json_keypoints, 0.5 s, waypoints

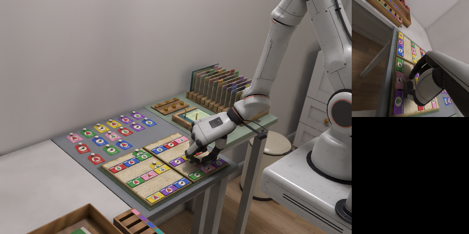R 475 86 20, 22 1 -98, 38 92 10, 0, tips 24 52 155, 26 81 157, 9 64 89, -14 61 80, -31 59 72. Base. Camera -253 1001 825, 60 -64 -48, -69 -72 9
{"arm": {"points": [448.3, 84.0, 137.4, 470.9, 76.4, 19.3, 478.5, 94.8, 21.3], "thumb": [24.4, 52.1, 155.1], "index": [25.7, 80.9, 157.3], "middle": [9.2, 64.0, 89.2], "ring": [-14.2, 61.0, 79.6], "little": [-31.3, 59.3, 72.2]}, "base": [0.0, 0.0, 0.000]}

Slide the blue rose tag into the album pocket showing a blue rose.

{"arm": {"points": [499.9, 108.5, 155.6, 522.6, 98.6, 37.6, 531.9, 121.1, 40.0], "thumb": [24.4, 48.1, 155.1], "index": [25.3, 85.2, 156.4], "middle": [9.2, 62.2, 98.0], "ring": [-14.0, 57.2, 87.1], "little": [-30.1, 55.6, 81.2]}, "base": [-0.6, 0.2, 0.000]}
